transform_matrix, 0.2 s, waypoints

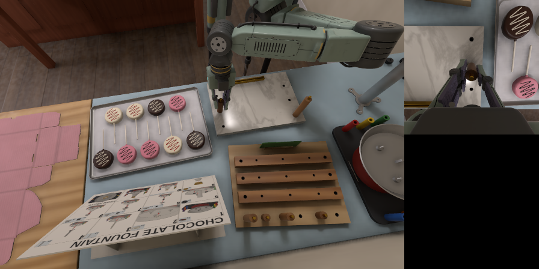R 482 -210 74, 22 0 -98, 0 -100 0, 20. Base. Camera 864 -314 694, -40 3 -92, 15 99 -4
matrix: 0.976 -0.002 0.219 0.482 -0.002 -1.000 -0.001 -0.210 0.219 0.001 -0.976 0.074; gripper: 0.020
base: 0.000 0.000 0.000

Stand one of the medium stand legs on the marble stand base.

matrix: 0.979 -0.001 0.204 0.482 -0.002 -1.000 0.000 -0.210 0.204 -0.001 -0.979 0.073; gripper: 0.036
